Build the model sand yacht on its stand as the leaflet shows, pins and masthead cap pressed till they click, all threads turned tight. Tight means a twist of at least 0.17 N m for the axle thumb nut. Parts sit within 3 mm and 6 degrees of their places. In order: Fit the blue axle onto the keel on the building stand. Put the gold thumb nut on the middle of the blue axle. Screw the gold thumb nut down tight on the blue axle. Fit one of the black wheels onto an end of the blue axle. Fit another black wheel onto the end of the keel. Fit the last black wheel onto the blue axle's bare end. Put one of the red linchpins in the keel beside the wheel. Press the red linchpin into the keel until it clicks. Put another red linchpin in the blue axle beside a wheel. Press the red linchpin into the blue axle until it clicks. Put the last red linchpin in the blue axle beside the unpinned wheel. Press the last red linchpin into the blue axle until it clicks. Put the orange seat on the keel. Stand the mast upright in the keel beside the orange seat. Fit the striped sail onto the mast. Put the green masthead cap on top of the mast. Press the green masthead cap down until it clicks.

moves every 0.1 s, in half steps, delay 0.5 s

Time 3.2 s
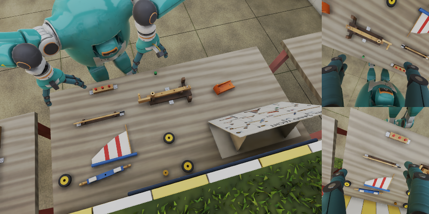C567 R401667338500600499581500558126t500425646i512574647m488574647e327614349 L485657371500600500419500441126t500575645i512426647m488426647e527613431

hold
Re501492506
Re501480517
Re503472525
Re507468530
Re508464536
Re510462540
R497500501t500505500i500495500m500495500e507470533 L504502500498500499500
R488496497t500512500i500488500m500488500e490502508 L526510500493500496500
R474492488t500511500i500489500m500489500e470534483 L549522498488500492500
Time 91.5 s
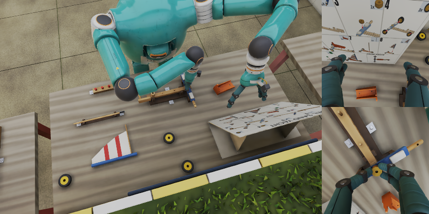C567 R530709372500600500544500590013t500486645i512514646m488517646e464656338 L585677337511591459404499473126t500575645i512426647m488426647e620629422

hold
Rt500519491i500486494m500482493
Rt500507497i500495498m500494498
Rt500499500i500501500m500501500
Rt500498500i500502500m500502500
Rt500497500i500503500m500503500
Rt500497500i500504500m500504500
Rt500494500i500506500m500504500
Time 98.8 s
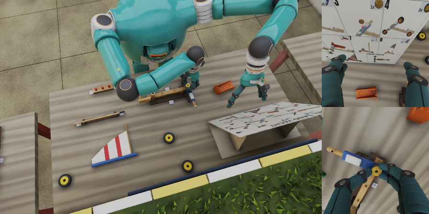C567 R531709372500600500552500415013t500485644i512515645m488515646e465658338 L585677337511591459404499473126t500575645i512426647m488426647e620629422

R503500499498612499500
R501500498500612500500
R501500498500612500500
R501500498500612500500
R501500498500612500500
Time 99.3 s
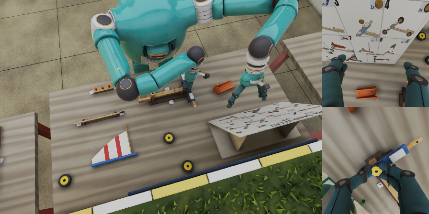C567 R531710372500600500453500412013t500485644i512515645m488515646e466657338 L585677337511591459404499473126t500575645i512426647m488426647e620629422

R498500499500612500500
R498500499498612499500
R498500499498610499500
R499500497500612500500
R498500499500614500500
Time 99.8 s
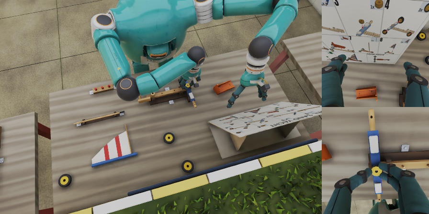C567 R531710372500600500400500495013t500485644i512515645m488515646e466657338 L585677337511591459404499473126t500575645i512426647m488426647e620629422

R500500500500614500500
R500500500500612500500
R498500499500610500500
R497500501498612499500
R499500502498612499500
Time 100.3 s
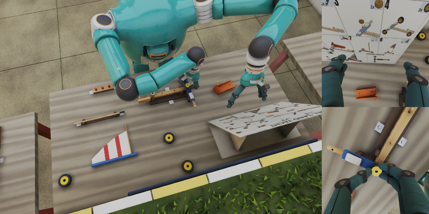C567 R531710372500600500445500584013t500485644i512515645m488515646e465657338 L585677337511591459404499473126t500575645i512426647m488426647e620629422

R499500502500604500500
R500500500500566500500
hold
R500500500500504500500
hold
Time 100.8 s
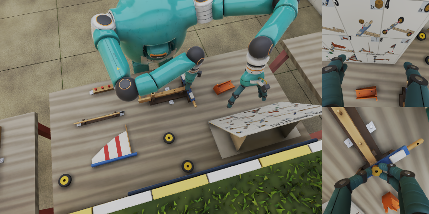C567 R531710372500600500544500590013t500485644i512515645m488515646e465657338 L585677337511591459404499473126t500575645i512426647m488426647e620629422

Rt500518492i500486494m500485494
Rt500506498i500495499m500495499
Rt500499500i500501500m500501500
Rt500498500i500502500m500502500
Rt500497500i500503500m500503500
Rt500497500i500504500m500504500
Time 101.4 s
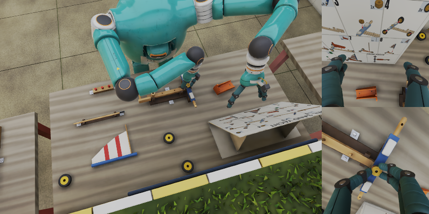C567 R531710372500600500568500573013t500485644i512515645m488515646e465657338 L585677337511591459404499473126t500575645i512426647m488426647e620629422

Rt500493500i500508500m500508500
hold
Ri500504500m500504500
hold
hold
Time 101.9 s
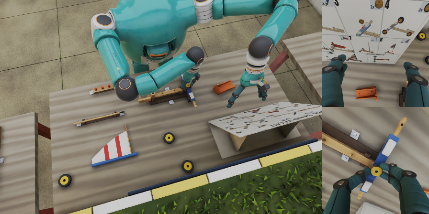C567 R531710372500600500568500573021t500481645i512519646m488519646e465657338 L585677337511591459404499473126t500575645i512426647m488426647e620629422

hold
Rt500499501i500500501
R500488500
R500474500500496500500
R498474503500474500500
R496484509500448500500
R496494514500422500500
R496498517500406500500
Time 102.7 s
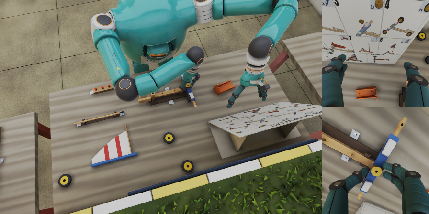C567 R531710372500600500568500573034t500474645i512525646m488525646e465656338 L585677337511591459404499473126t500575645i512426647m488426647e620629422

R496500517501398503500
R495500518501394503500
R495502518500394500500
R495502518500392500500
R495500518502394501500
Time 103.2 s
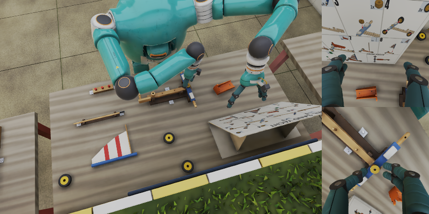C567 R530705374500600500530500595034t500474646i512525647m488525646e465654338 L585677337511591459404499473126t500575645i512426647m488426647e620629422

R495500518502392501500
R494502517500392500500
R494502517500394500500
R495502518502402501500
R497504515502416501500
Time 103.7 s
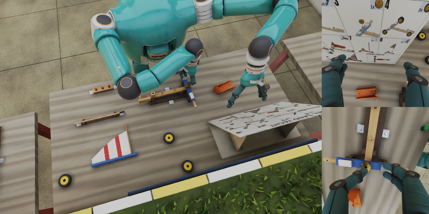C567 R529705379500600500437500578034t500474646i512525647m488525646e467655339 L585677337511591459404499473126t500575645i512426647m488426647e620629422

R498518511500440500500
R497532505500464500500
R498534503
R500528500500496500500
R500518500
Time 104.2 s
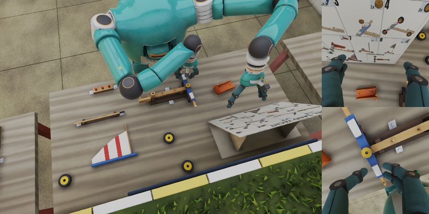C567 R527705384500600500400500494034t500474646i512525647m488525646e469657340 L585677337511591459404499473126t500575645i512426647m488426647e620629422

hold
hold
hold
Rt500506500i500494500m500496501
R501498498498500499500
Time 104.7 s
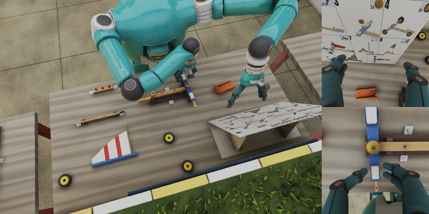C567 R527713385499600500404499471034t500474646i512525647m488525646e469661340 L585677337511591459404499473126t500575645i512426647m488426647e620629422

Rt500506500i500494500m500495500
Rt500506500i500494500m500494500
Rt500506500i500494500m500494500
Rt500501500i500497500m500494500
Rt500504499i500496499m500497499
Rt500511496i500492497m500493497
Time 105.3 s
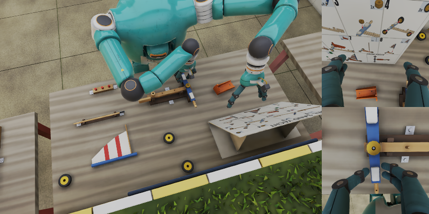C567 R527713385500600499404500471024t500479646i512520647m488521647e469661340 L585677337511591459404499473126t500575645i512426647m488426647e620629422

R503502499500502500500t500517493i500488495m500490495
R503502499500504500500t500518492i500486495m500488495
R502500501500504500500t500518492m500487495
R502500501500504500500i500486495
R502500501
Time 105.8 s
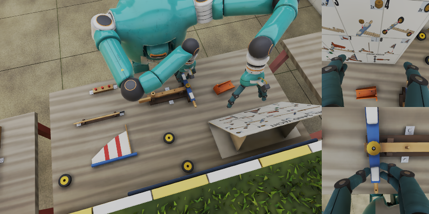C567 R527713385500600499404500471018t500482646i512517647m488517647e469661340 L585677337511591459404499473126t500575645i512426647m488426647e620629422

R502500501500502500500
hold
R500500500
hold
hold
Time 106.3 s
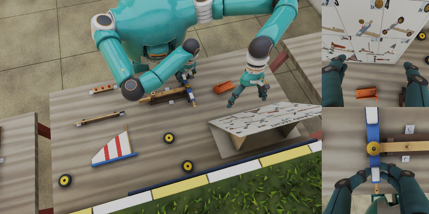C567 R528713385500600499403500474016t500483646i512517647m488517646e469661340 L585677337511591459404499473126t500575645i512426647m488426647e620629422

R500500500500502500500
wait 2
Rt500513495i500489496m500490497
Rt500504499i500496499m500497499
Rt500499500i500501500m500501500
Rt500498500i500502500m500502500
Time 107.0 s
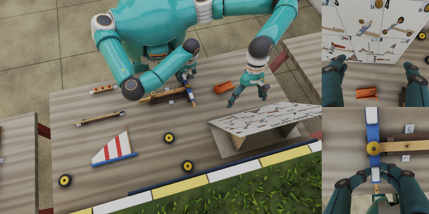C567 R528713385500600499403500476016t500483646i512517647m488517647e469661340 L585677337511591459404499473126t500575645i512426647m488426647e620629422

Rt500497500i500503500m500503500
Rt500496500i500504500m500504500
Rt500496500i500505500m500504500
hold
Ri500502500
hold
Ri500500499
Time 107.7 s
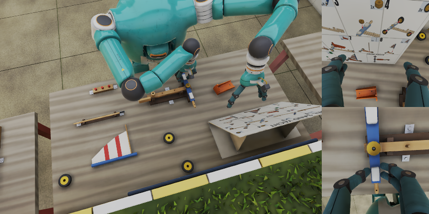C567 R528713385500600499403500476023t500480646i512519647m488520647e469661340 L585677337511591459404499473126t500575645i512426647m488426647e620629422

hold
R500498500
R500488500
R500474500500498500500
R501466498500488500500
R502464497500472500500
R503478492501446503500
R503490488501422503500
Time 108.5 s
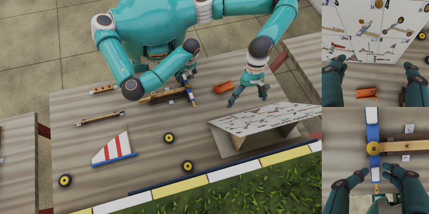C567 R528712385500600499403500476030t500476646i512523646m488523647e470660340 L585677337511591459404499473126t500575645i512426647m488426647e620629422

R503498488502406501500
R501498487502400501500
R503498485500396500500
R504498486500396500500
R503498488502396501500
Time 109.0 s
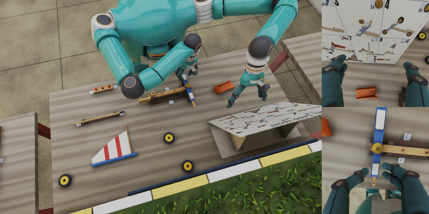C567 R528705384499600499414499448030t500476646i512523646m488523647e470656340 L585677337511591459404499473126t500575645i512426647m488426647e620629422

R503498488502396501500
R504498486502396501500
R504498486500396500500
R503496485500396500500
R503496485500396500500
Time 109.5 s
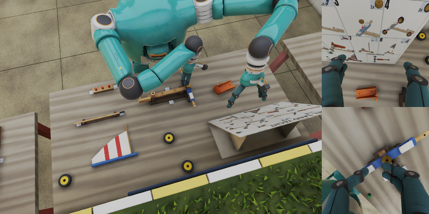C567 R529705380500600499491499400030t500476646i512523646m488523647e468657339 L585677337511591459404499473126t500575645i512426647m488426647e620629422

R503498488502396501500e492492497
R503498488502398501500e492472497
R504498486500400500500e491474496
R503502488500408500500
R501510491500428500500
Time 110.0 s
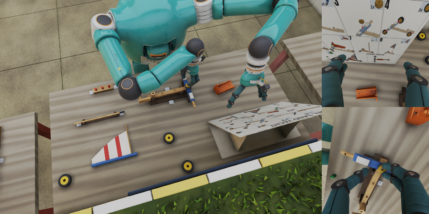C567 R530704376500600500577500436030t500476646i512523646m488523647e467657339 L585677337511591459404499473126t500575645i512426647m488426647e620629422

R502522494500450500500
R500528496500472500500
R500526500
R500516500
R500506500500500500500
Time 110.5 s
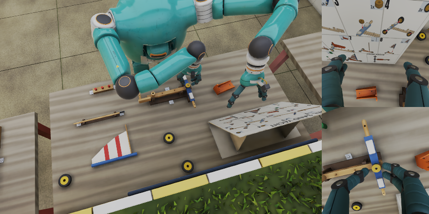C567 R531704373500600500598500519030t500476646i512523646m488523647e465654338 L585677337511591459404499473126t500575645i512426647m488426647e620629423

hold
hold
Rt500506499i500496500m500495499
hold
Rt500506500i500496500m500495500
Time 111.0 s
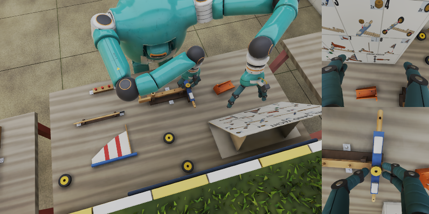C567 R531709372500600500593500536030t500476646i512523646m488523647e465657338 L585677337511591459404499473126t500575645i512426647m488426647e620629422

Rt500505500i500496500m500496500
Rt500502500i500496500m500496500
Rt500499500i500496500m500501500
Ri500496500
Ri500495500
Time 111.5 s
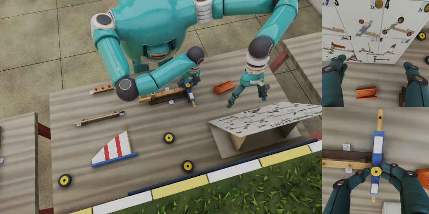C567 R531710372500600500593500536021t500482645i512520646m488519646e465657338 L585677337511591459404499473126t500575645i512426647m488426647e620629422

Rt500507498i500497499m500495499
Rt500514495i500493497m500490497
Rt500514494i500492496m500489496
R500498500t500515493i500489495m500488496
Rt500517492i500487494m500486495
Rt500518492i500486495m500485495
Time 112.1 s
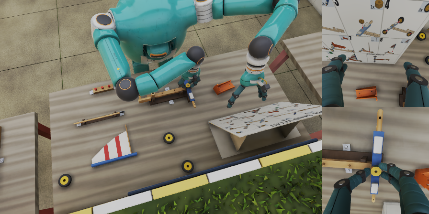C567 R531710372500600500593500536018t500482646i512515647m488518647e465657338 L585677337511591459404499473126t500575645i512426647m488426647e620629423

R500500500500508500500m500486495
R500502500500546500500
R499502502500588500500
R501500503500608500500
R501500503500612500500
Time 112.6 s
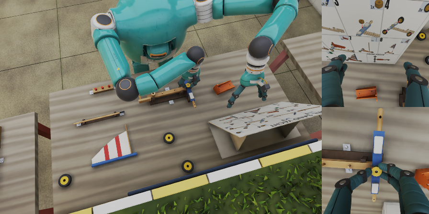C567 R531709372500600500593500536014t500485645i512514646m488516646e465657338 L585677337511591459404499473126t500575645i512426647m488426647e620629423

R502500501500612500500
R502500501500612500500
R502500501500612500500
R500500500500612500500
R500500500499612502500
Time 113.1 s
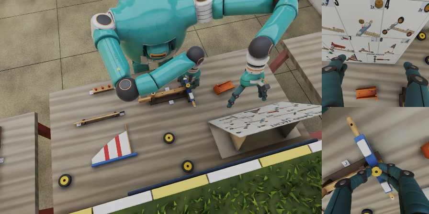C567 R531710372500600500593500463013t500485645i512514646m488516646e465658338 L585677337511591459404499473126t500575645i512426647m488426647e620629423

R500500500499614502500
R502500501498612499500
R502500501498612499500
R501500498500612500500
R501500498500614500500
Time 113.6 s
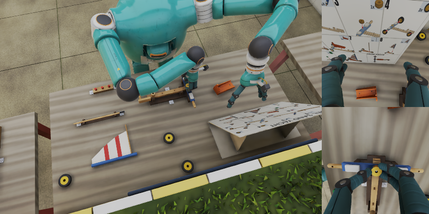C567 R531710373500600500515500401013t500485645i512514646m488516646e466658338 L585677337511591459404499473126t500575645i512426647m488426647e620629423

R501500498500612500500
R501500498500612500500
R500500500500612500500
R500500500498614499500
R500500500498612499500
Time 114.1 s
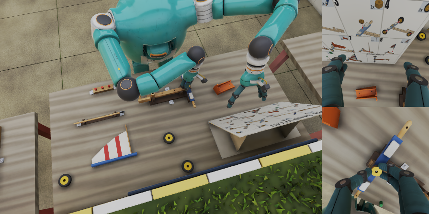C567 R531710372500600500422500437013t500485645i512514646m488516646e466658338 L585677337511591459404499473126t500575645i512426647m488426647e620629423

R500500500500608500500t500519490i500485493m500484493
R499500502500582500500t500522489i500484493m500481492
R501500503500466500500t500523488i500483492m500480491
hold
hold
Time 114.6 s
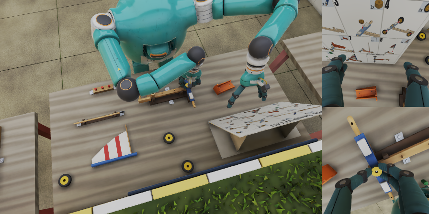C567 R531710372500600500406500535013t500485645i512513646m488516646e466658338 L585677336511591459404499473126t500575645i512426647m488426647e620629422

Rm500482492
hold
R500500500500506500500t500524488i500481492m500481492
R500500500500520500500
R500498500500530500500
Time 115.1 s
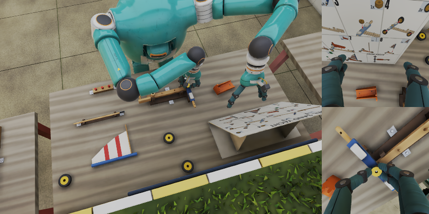C567 R531710372500600500408500539012t500485645i512514646m488515646e466658338 L585677337511591459404499473126t500575645i512426647m488426647e620629423

R500498500500534500500
R500500500500536500500t500522489i500484493m500482493
R500500500500536500500t500524487i500482492m500480491
R500500500500530500500i500483492
hold
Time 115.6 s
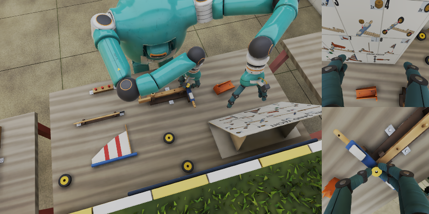C567 R531710372500600500414500551012t500485645i512513646m488515646e466658338 L585677336511591459404499473126t500575645i512426647m488426647e620629423

R502500501500506500500
hold
hold
Rt500516493i500489496m500486495
Rt500504499i500497499m500496499
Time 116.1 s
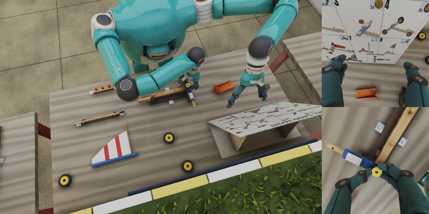C567 R531710371500600500429500571012t500485645i512513645m488516646e466658338 L585677336511591459404499473126t500575645i512426647m488426647e620629422

Rt500499500i500501500m500501500
Rt500498500i500502500m500502500
R499500502t500498500i500504500m500503500
Rt500496500i500507500m500505500
Rt500485500i500517500m500513500
Rt500477499i500524500m500520500
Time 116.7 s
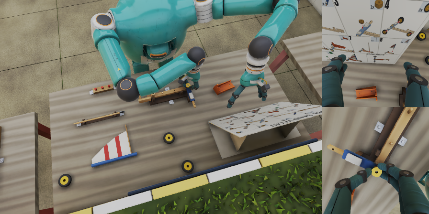C567 R531710371500600500430500571015t500483645i512513646m488518647e466658338 L585677336511591459404499473126t500575645i512426647m488426647e620629422

Rt500480500i500521501m500518500
Ri500512500
Ri500505500m500510500
Rm500511500
Rm500513500
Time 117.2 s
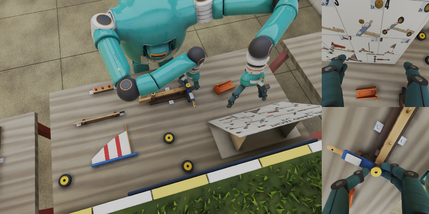C567 R531710372500600500430500571045t500468646i512530646m488530647e466658338 L585677337511591459404499473126t500575645i512426647m488426647e620629423

Rm500514500
Rm500515500
Rm500516500
R498498503m500517500
Rm500518500
R497494505m500519499
R497482505m500520499
R497466505500498500500m500520499
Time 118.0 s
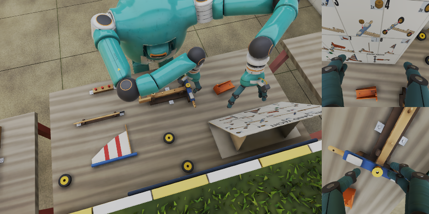C567 R532710371500600499430500572065t500457646i512542646m488536646e466658338 L585677336511591459404499473126t500575645i512426647m488426647e620629423

R498450496497498501500m500510500
R499446476493494503500m500493501e499452502
R499470440483486508500m500488501e496442502
R499496409474480512500m500489500e490450501
R499510395469476511500m500494500
R499512390468474513500
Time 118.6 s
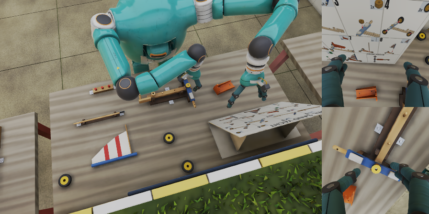C567 R531703371500600499430501571074t500457646i512542646m488555646e466654338 L585677337511591459404499473126t500575645i512426647m488426647e620629423

R497516391468474513500
R497516391466474512500
R498516392468474513500
R498516392469474515500
R498516392469476518500
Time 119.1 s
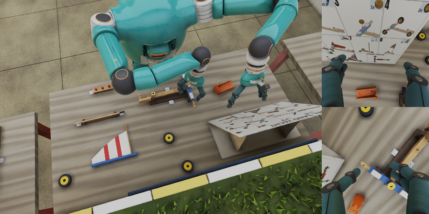C567 R530701348493597476417508556068t500457646i512542646m488543647e464644339 L585677337511591459404499473126t500575645i512426647m488426647e620629423

R498518392468478520500
R497518394470480521500
R499518395470480524500
R500520393469480523500
R499520395470480521500
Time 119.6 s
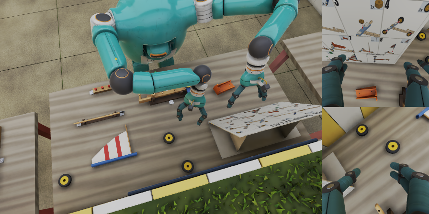C567 R529705317488584447406507532068t500457646i512542646m488542647e463643338 L585677337511591459404500473126t500575645i512426647m488426647e620629423

R499522402473482520500
R500526419478486516500
R501540453486490510500
R500542481
R501528498
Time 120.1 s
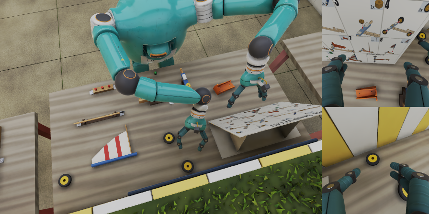C567 R528709288484563424401492515068t500457646i512542646m488542647e467648339 L585677337511591459404500473126t500575645i512426647m488426647e620629422

hold
hold
hold
hold
R500502500
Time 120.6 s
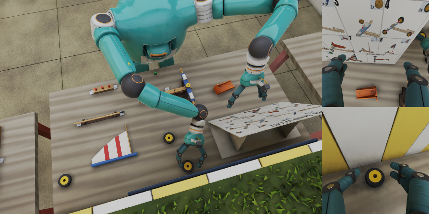C567 R527717275484553417402485509068t500457646i512542646m488542647e470655341 L585677336511591459404500473126t500575645i512426647m488426647e620629422

R498506499
R498508496
R498510496
R498510496
R498510496500498500500
R499510497
R498510499
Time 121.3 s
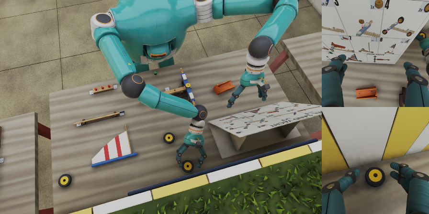C567 R527718276485553417402485509068t500457646i512542646m488542647e470656341 L585677337511591459404499473126t500575645i512426647m488426647e620629423

R498510499
R499510497
R500510500
R500512500
R500512500
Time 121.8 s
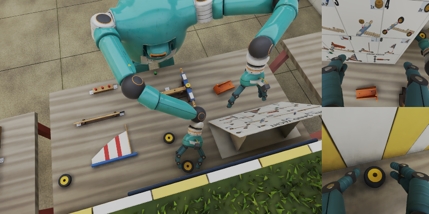C567 R527721275485553417401485508068t500457646i512542646m488542647e470658340 L585677337511591459404499473126t500575645i512426647m488426647e620629423

R500510500
R500500500
hold
hold
hold
